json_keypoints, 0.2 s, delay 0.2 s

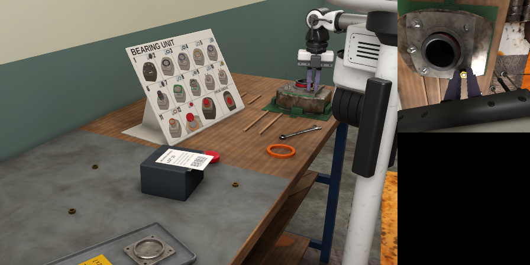R 629 -345 944, 0 0 -100, -78 -63 0, 12. Base. Camera -245 845 1360, 72 -58 -38, -63 -78 0
{"arm": {"points": [629.0, -344.5, 1064.2, 641.8, -334.4, 944.2, 616.6, -354.8, 944.1]}, "base": [0.0, 0.0, 0.000]}

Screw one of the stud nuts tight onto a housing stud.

{"arm": {"points": [628.7, -342.8, 1065.1, 643.7, -345.6, 945.1, 614.1, -340.9, 945.0]}, "base": [-0.1, -0.2, 0.000]}
